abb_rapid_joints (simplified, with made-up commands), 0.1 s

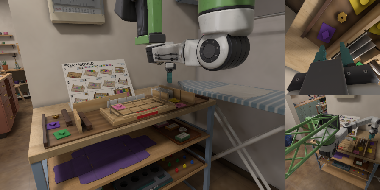R joints -7 88 81 47 -83 -96 79, 936 -225 947, 0 0 -100, -87 49 1, 40. Torso joints 350. Base. Camera -27 427 1162, 88 -40 -26, -43 -90 -5
MoveAbsJ [-6.7,88.1,81.0,47.3,-82.5,-95.6,79.0], v10, fine, tool0;
g_MoveTo 39.7;
Set_torso [350.4];
Set_base [0.0,0.0,0.0];

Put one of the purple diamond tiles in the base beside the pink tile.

MoveAbsJ [-1.9,86.5,81.1,40.0,-80.9,-93.3,83.1], v300, fine, tool0;
Set_base [-0.1,-0.1,0.0];
